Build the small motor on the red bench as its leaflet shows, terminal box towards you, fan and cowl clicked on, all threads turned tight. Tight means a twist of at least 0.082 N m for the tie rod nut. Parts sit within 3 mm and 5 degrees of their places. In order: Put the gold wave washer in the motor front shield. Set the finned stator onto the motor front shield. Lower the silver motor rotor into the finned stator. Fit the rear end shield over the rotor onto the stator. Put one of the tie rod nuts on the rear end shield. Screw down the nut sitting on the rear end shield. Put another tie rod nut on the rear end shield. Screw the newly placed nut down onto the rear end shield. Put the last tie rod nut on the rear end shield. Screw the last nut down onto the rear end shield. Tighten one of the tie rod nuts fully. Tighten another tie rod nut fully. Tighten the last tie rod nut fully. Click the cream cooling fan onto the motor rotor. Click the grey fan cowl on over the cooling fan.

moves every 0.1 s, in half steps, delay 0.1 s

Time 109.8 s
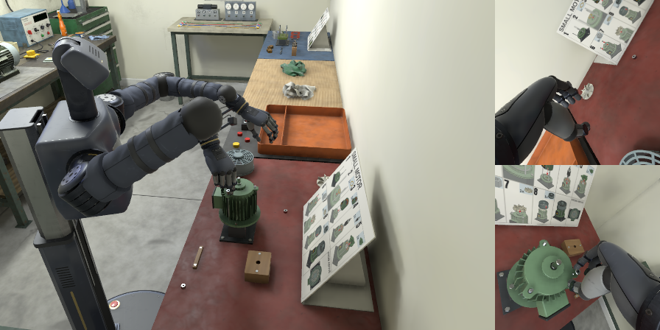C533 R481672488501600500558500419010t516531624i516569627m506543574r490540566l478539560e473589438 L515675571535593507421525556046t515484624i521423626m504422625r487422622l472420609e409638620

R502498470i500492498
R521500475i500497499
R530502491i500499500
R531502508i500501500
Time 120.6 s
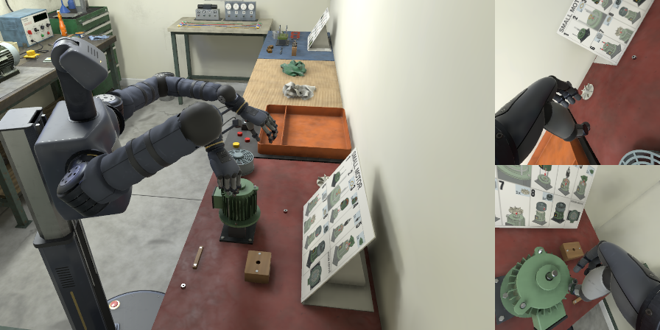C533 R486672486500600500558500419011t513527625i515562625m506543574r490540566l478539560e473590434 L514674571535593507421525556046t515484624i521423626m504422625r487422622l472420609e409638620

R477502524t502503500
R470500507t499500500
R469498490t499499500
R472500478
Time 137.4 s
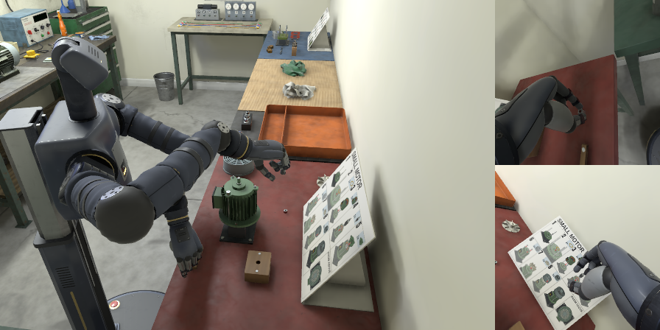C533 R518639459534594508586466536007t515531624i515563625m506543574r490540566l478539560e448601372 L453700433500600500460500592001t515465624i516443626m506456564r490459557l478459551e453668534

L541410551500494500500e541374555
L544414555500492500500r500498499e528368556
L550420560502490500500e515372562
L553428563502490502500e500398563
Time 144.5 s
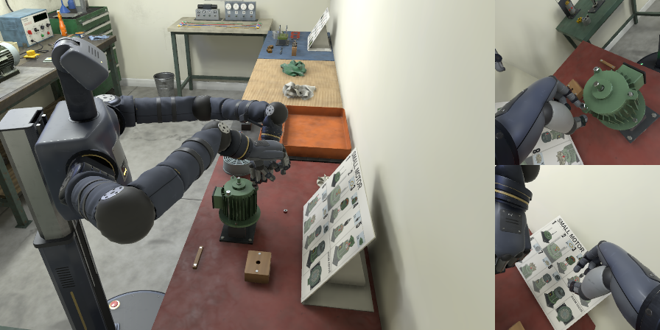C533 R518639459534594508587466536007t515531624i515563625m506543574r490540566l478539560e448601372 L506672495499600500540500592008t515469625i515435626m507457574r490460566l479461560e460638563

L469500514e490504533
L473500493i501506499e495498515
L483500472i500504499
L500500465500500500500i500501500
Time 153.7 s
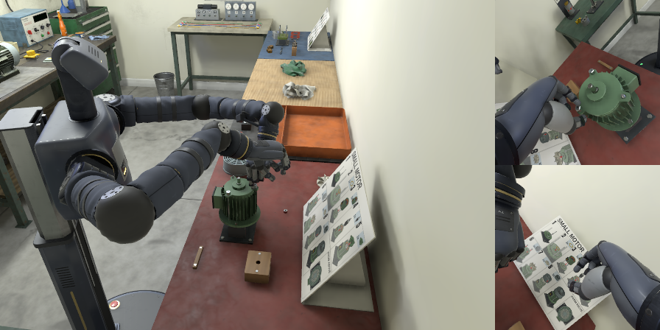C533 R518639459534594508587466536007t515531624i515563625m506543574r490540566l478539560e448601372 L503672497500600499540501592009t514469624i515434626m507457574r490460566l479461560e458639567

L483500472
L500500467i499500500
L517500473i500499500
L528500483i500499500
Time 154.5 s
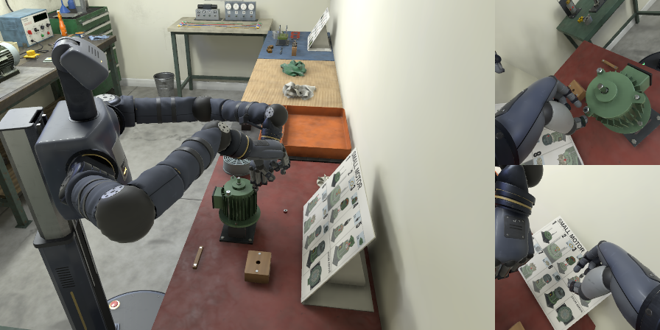C533 R518639459534594508587466536007t515531624i515563625m506543574r490540566l478539560e448601372 L507672493500600499540501592008t514470625i516437625m507457574r490460566l479461560e460638561

L481500527t501500500
L472498519
L468500510e490502533
L473500491i501507499
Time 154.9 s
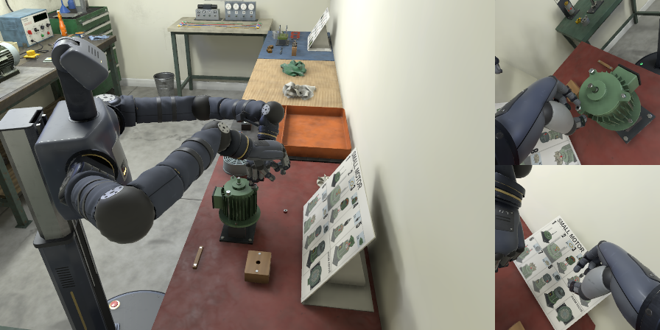C533 R518639459534594508587466536007t515531624i515563625m506543574r490540566l478539560e448601372 L503672497500600499540501592009t515469624i515433626m507457574r490460566l479461560e458639567

L483500472
L500500467i500501500
L517500473
L528500483i500499500
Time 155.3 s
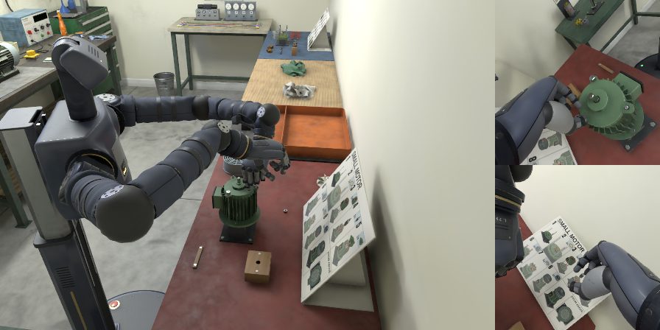C533 R518639459534594508587466537007t515531624i515563625m506543574r490540566l478539560e448601372 L501672492500600500540500592008t517471625i516438625m507457574r490460566l479461560e458639567

L532500492
L529500510t492495499
L518500524t495494499
L500500531t499498500
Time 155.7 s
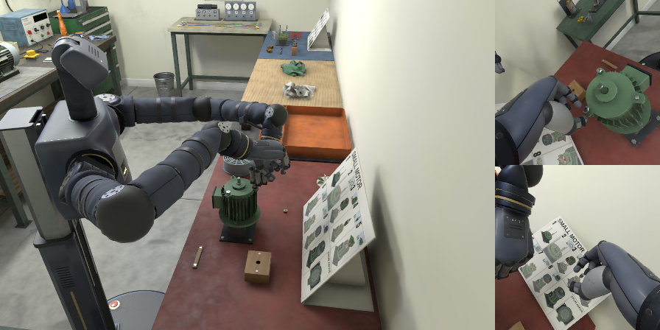C533 R518639459534594508587466537007t515531624i515563625m506543574r490540566l478539560e448601372 L507672492500600499540501592007t514470624i516438625m507457574r490460566l479461560e460638561

L483500527t501500500
L470500519
L468500510e490504533
L473500491i501506499e495498515
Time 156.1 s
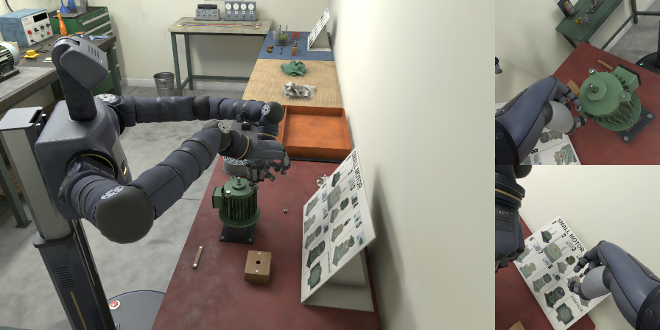C533 R518639459534594508587466536007t515531624i515563625m506543574r490540566l478539560e448601372 L503672497500600499540501592009t514469624i515433626m507457574r490460566l479461560e458639567

L483500472
L500500467i500501500
L517500473
L528500483i500499500
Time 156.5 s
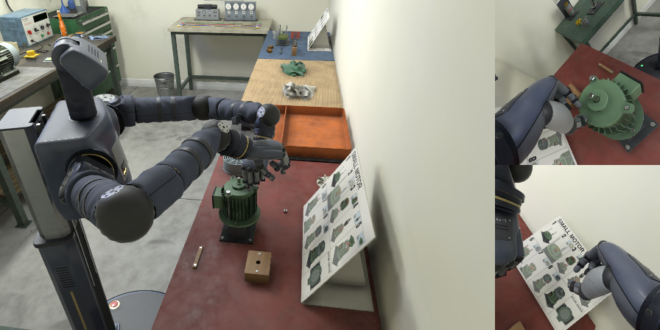C533 R518639459534594508586466536007t515531624i515563625m506543574r490540566l478539560e448601372 L501672492500600500540500592008t517470625i516438625m507457574r490460566l479461560e458639567

L532500492
L529500510t492495499
L518500526t495494499
L500500531t499498500
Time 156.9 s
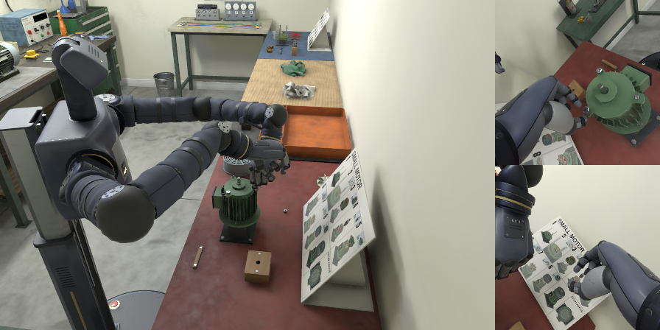C533 R518639459534594508587466537007t515531624i515563625m506543574r490540566l478539560e448601372 L507672492500600500540501592008t514470625i516437625m507457574r490460566l479461560e460638562

L483500527t501500500
L470498519
L468500510i500505499
L473500491
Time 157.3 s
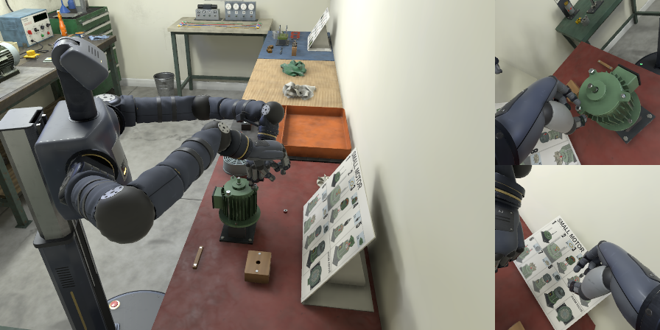C533 R518639459534594508587466536007t515531624i515563625m506543574r490540566l478539560e448601372 L503672497500600499540501592009t514469624i515433626m507457574r490460566l479461560e458639567

L481500472e503498493
L490500476e503492493
L496500489i500499500
hold
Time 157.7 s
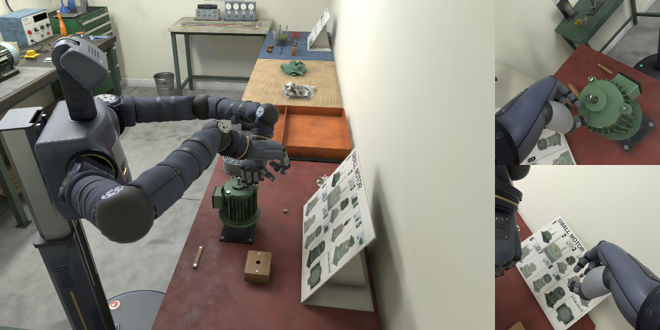C533 R518639459534594508587466536007t515531624i515563625m506543574r490540566l478539560e448601372 L500672493500600500540500592007t515469624i515438625m507457574r490460566l479461560e458639568

L500500502
L502500500
L510500492
L519500483
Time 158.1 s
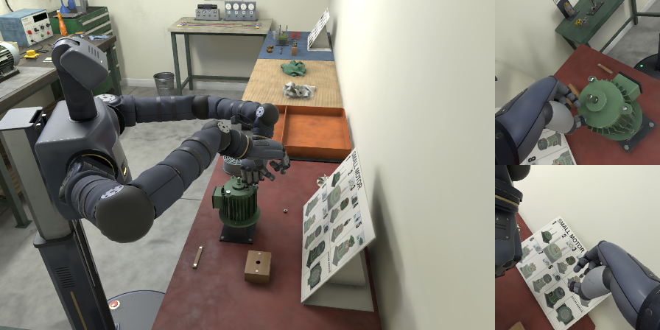C533 R518639459534594508586466537007t515531624i515563625m506543574r490540566l478539560e448601372 L500672493500600499539501592007t515469624i515437625m507457574r490460566l479461560e458639568

L527500485
L532500490
L531500508t491496499
L520502524t494494498
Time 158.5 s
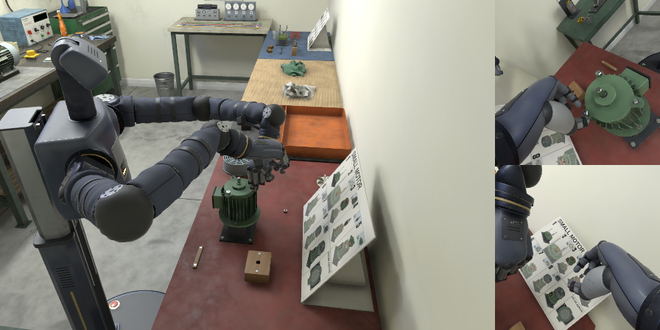C533 R518639460534594507586466537007t515531624i515563625m506543574r490540566l478539560e448601372 L505672491500600499539501592010t516472625i515437625m507457574r490460566l479461560e460638562

L500500531t499498499
L481498527t501500500
L470498519
L468500510i501505499
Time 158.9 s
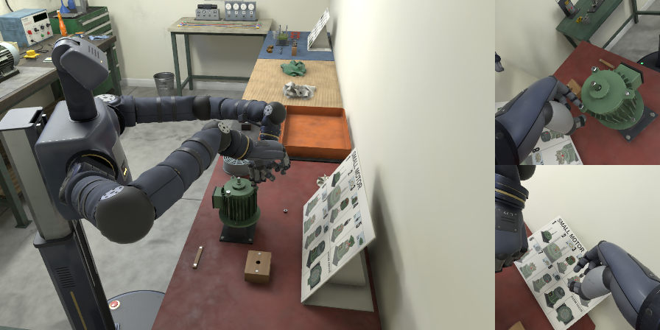C533 R518639459534594508587466536007t515531624i515563625m506543574r490540566l478539560e448601372 L505672496500600499540501592009t514469624i514432626m507457574r490460566l479461560e459638565

L473500491i501507499
L483500470
L500502467i499500500
L517500473i500499500
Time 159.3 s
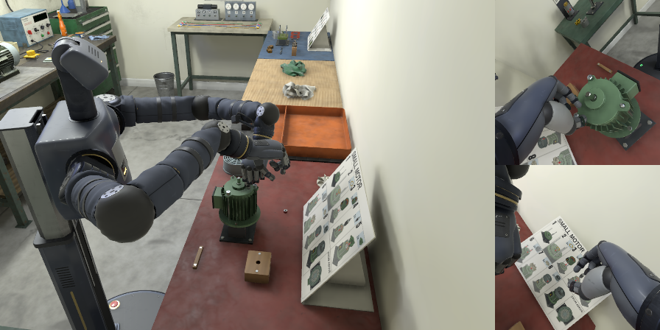C533 R518639459534594508587466537007t515531624i515563625m506543574r490540566l478539560e448601372 L500672493500600499540501592006t514469624i516439625m507457574r490460566l479461560e458640568

L528500483
L532500492
L529500508t493495499e505488487
L520500524t495494499e499490508
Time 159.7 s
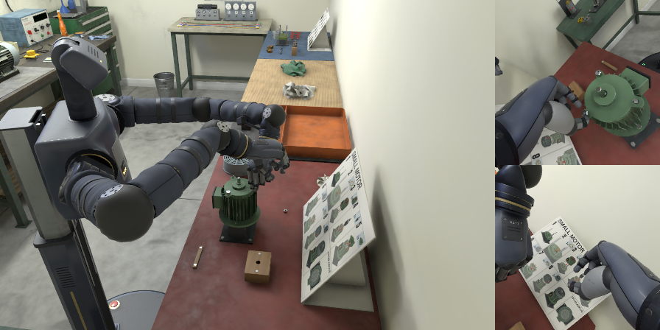C533 R518639460534594507586466537007t515531624i515563625m506543574r490540566l478539560e448601372 L506672491500600499539501592009t516471625i516438625m507457574r490460566l479461560e460639562

L500500533t499498499
L482498529t501500500
L470498519
L468500510
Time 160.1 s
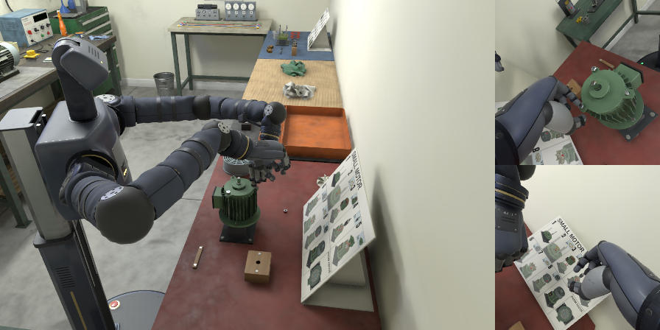C533 R518639459534594508587466536007t515531624i515563625m506543574r490540566l478539560e448601372 L505672496500600499540501592009t514468624i514432626m507457574r490460566l479461560e459638565

L473500491i501507499
L483500470
L500500467i500501500
L515500472i500499500
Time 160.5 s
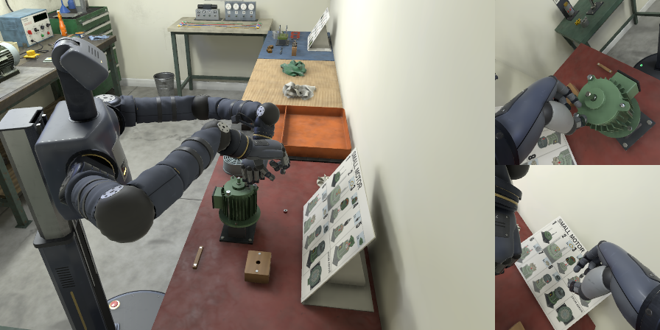C533 R518639460534594508586466537007t515531624i515563625m506543574r490540566l478539560e448601372 L500672493500600499540501592007t515469624i516438625m507457574r490460566l479461560e458640568

L528500483
L532500492t495498499
L531500510t491495499
L520500524t494494499
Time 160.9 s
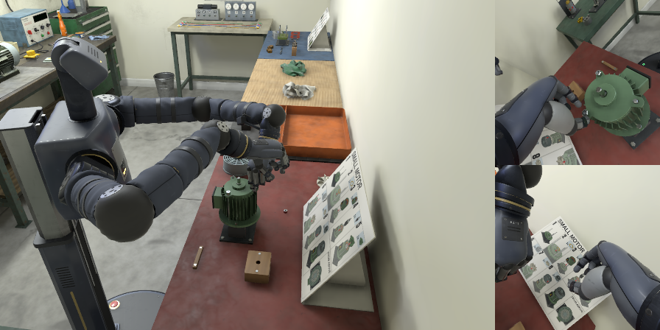C533 R518639460534594507586466537007t515531624i515563625m506543574r490540566l478539560e448601372 L505672491500600499539501592010t516472625i516437625m507457574r490460566l479461560e460639562

L498500530t499498500
L481500527t501500500e492502533
L472500519t502501500e489502537
L468500510e490502533
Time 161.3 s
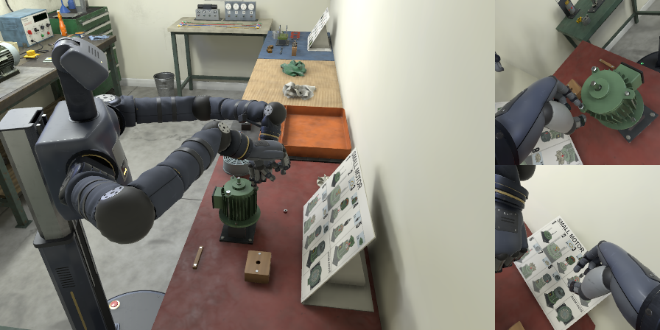C533 R518639459534594508587466536007t515531624i515563625m506543574r490540566l478539560e448601372 L505672496500600499540501592009t514468624i515432626m507457574r490460566l479461560e459639565

L473500491i501507499
L483500472
L500502467i500501500
L517500473
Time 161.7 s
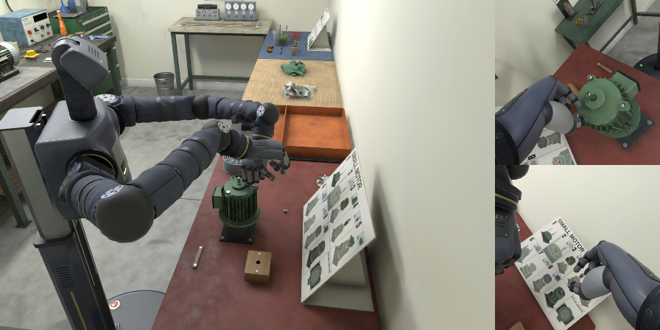C533 R518639459534594508587466537007t515531624i515563625m506543574r490540566l478539560e448601372 L500672493500600499540501592006t515469624i516438625m507457574r490460566l479461560e458639568

L528500483i499499500
L532500492t495498500
L529500510t491495499
L520500524t494494499
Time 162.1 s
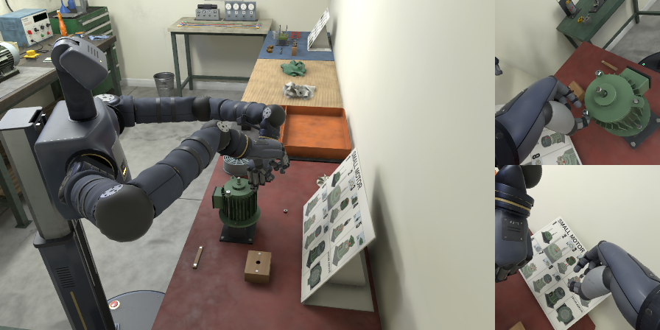C533 R518639460534594507586466537007t515531624i515563625m506543574r490540566l478539560e448601372 L505672491500600499539501592010t516472625i515438625m507457574r490460566l479461560e460638562

L500500531t499498499
L481498527t501500500
L470498519
L468500510
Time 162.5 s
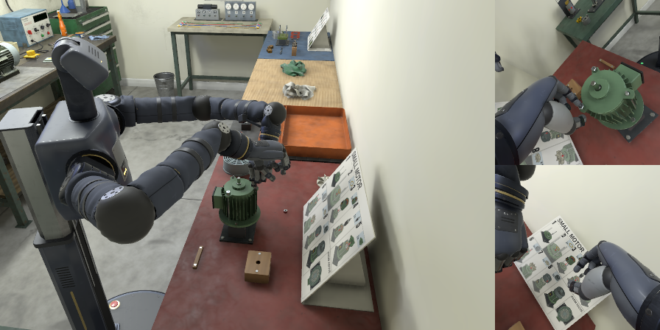C533 R518639459534594508587466536007t515531624i515563625m506543574r490540566l478539560e448601372 L505672496500600499540501592009t514468624i514432626m507457574r490460566l479461560e459639565

L473500491i501506499
L483500472e503496493
L500502467i500501500e508492477
L517500473
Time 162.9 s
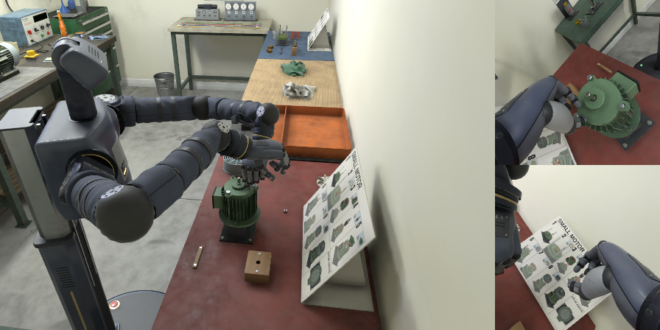C533 R518639459534594508587466537007t515531624i515563625m506543574r490540566l478539560e448601372 L500672493500600499540501592007t514469624i515438625m507457574r490460566l479461560e458640568

L528500483i500499500
L532500492
L531500510t492495499
L520500524t494494498
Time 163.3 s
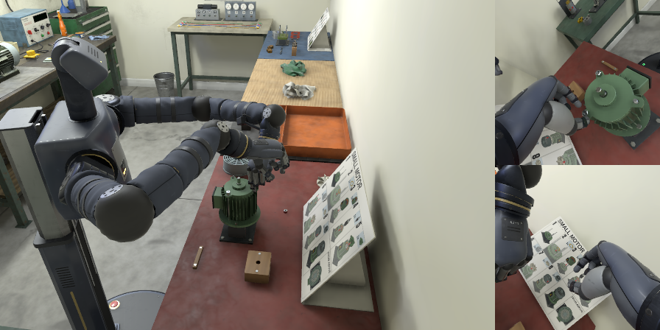C533 R518639460534594507586466537007t515531624i515563625m506543574r490540566l478539560e448601372 L505672491500600499539501592010t516472625i515437625m507457574r490460566l479461560e460638562

L500500531t499498499
L481500527t501500500
L470500519
L468500510i501505499
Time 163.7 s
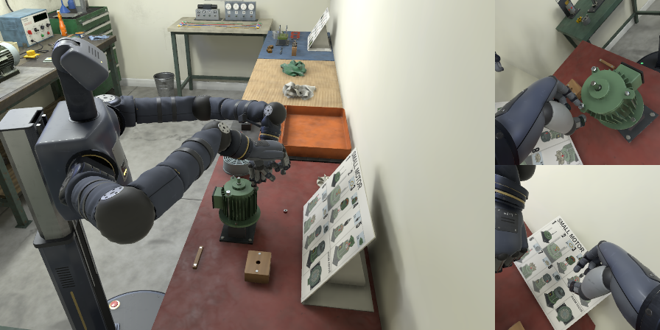C533 R518639459534594508587466536007t515531624i515563625m506543574r490540566l478539560e448601372 L505672496500600499540501592009t514469624i515432626m507457574r490460566l479461560e459639565

L475500491i501507499
L483500470i500503499
L500500467i499500500e509494475
L515500474i500499500e510488471
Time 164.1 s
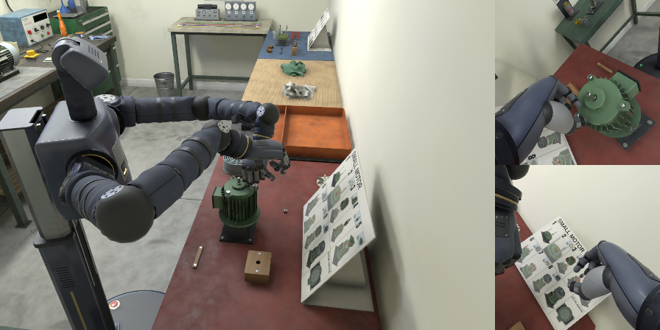C533 R518639459534594508587466537007t515531624i515563625m506543574r490540566l478539560e448601372 L500672493500600499540501592006t515469624i516439625m507457574r490460566l479461560e458640568

L527500485
L530500490
L527502497t491496499
L513502505t492494498
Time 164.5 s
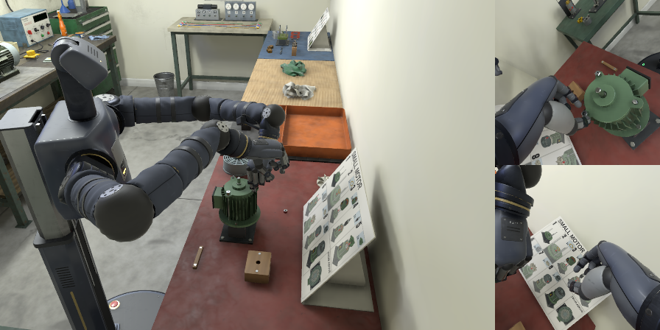C533 R518639460534594507586466537007t515531624i515563625m506543574r490540566l478539560e448601372 L506672491500600499539501592009t515471625i516438625m507457574r490460566l479461560e460638561

L493500515t498498499
L480498519t501500500
L485498515
hold
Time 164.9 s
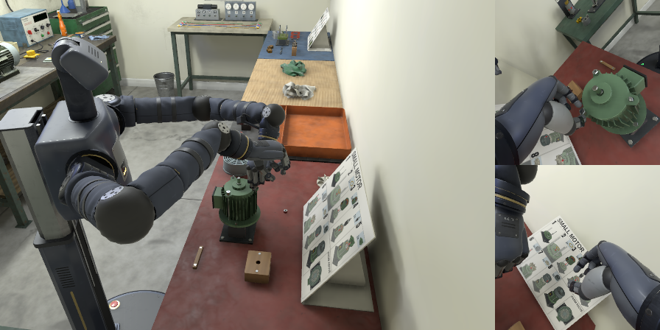C533 R518639459534594508587466536007t515531624i515563625m506543574r490540566l478539560e448601372 L504672494500600499540501592007t514469624i516438625m507457574r490460566l479461560e459639564

L500500498
hold
L498496500t500504500i499496500
L499480504
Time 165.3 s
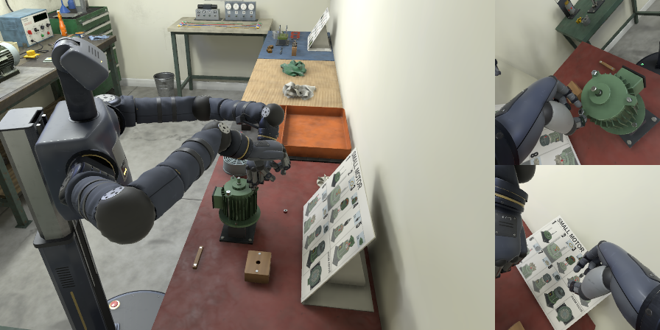C533 R518639459534594508587466536007t515531624i515563625m506543574r490540566l478539560e448601372 L504672493500600499540501592007t514469624i516438625m507457574r490460566l479461560e459639565

L503464505498496500500
L512462510498492500500t501502500
L523472521496490497500i500499500
L536482535494482497500
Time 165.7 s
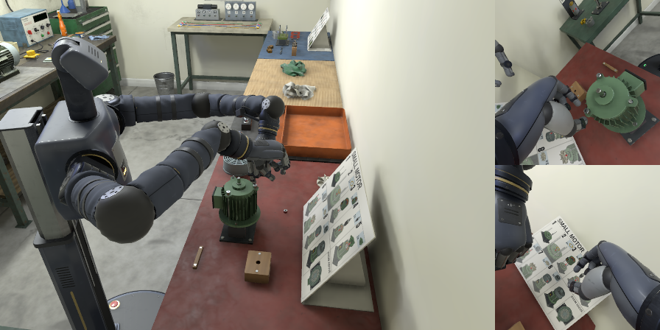C533 R518639459534594508587466536007t515531624i515563625m506543574r490540566l478539560e448601372 L505666495500600498536501593013t515473624i515434625m507457574r490460566l479461560e459636566

L546494545491474496500e492498529
L544504545491470494500e489502537
L536512535491470492500
L526526525489464492500
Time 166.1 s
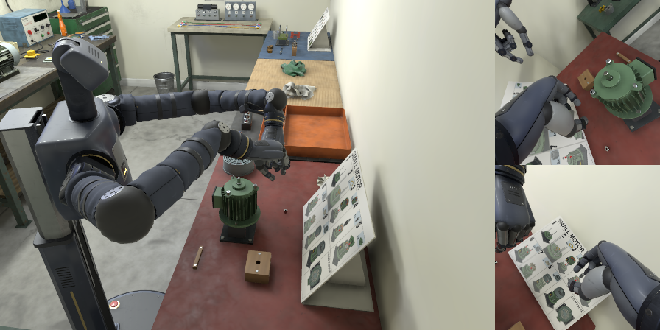C533 R518639459534594508587466536007t515531624i515563625m506543574r490540566l478539560e448601372 L515665504505600493518506598013t515473624i515434625m507457574r490460566l479461560e457636571

L520544522488458490500
L518556522488452486500
L517564519489448484500
L515572519489446484500
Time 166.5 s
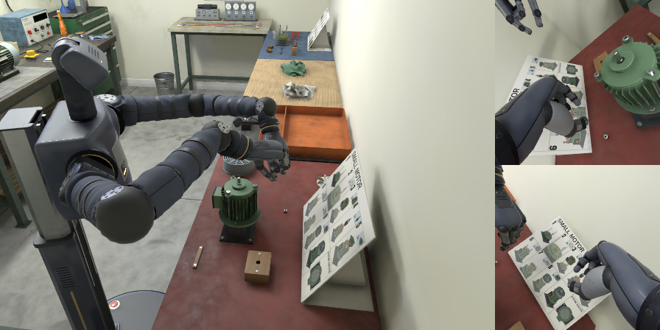C533 R518639459534594508587466537007t515531624i515563625m506543574r490540566l478539560e448601372 L520675508517598488486514598013t515473624i515433625m507457574r490460566l479461560e451644583

L515578517491446482500e458532549
L515580515493456484500
L514574513494468487500
L512562510498480491500
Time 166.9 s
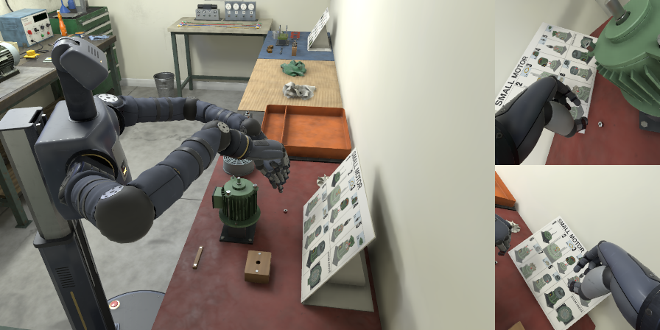C533 R518639459534594508586466536007t515531624i515563625m506543574r490540566l478539560e448601372 L523691512531595491456523587013t515473624i515433625m507457574r490460566l479461560e443652593

L511544508499488496500
L505524505
hold
hold
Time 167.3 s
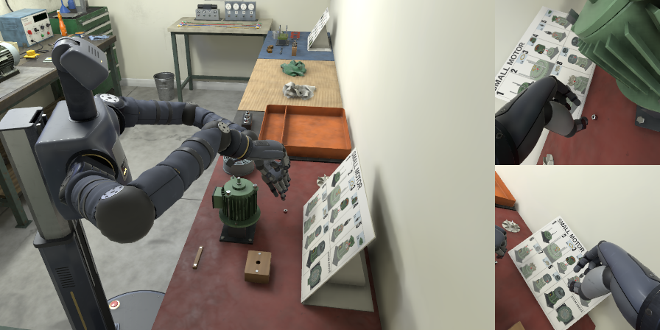C533 R518639459534594508587466536007t515531624i515563625m506543574r490540566l478539560e448601372 L525699514535593492450525583013t515473624i515433625m507457574r490460566l479461560e441657593

hold
L516506501503510507500
L531512500507522518500
L531516498510532524500
L523520494513540529500
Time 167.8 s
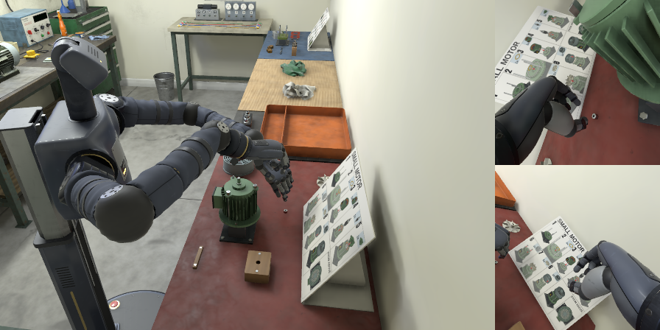C533 R518639459534594508586466537007t515531624i515563625m506543574r490540566l478539560e448601372 L528701514529596492455521587013t515473624i515433625m507457574r490460566l479461560e444656589

L515524495515542529500
L511526496515540527500
L506532499513530519500
L504538499508518512500
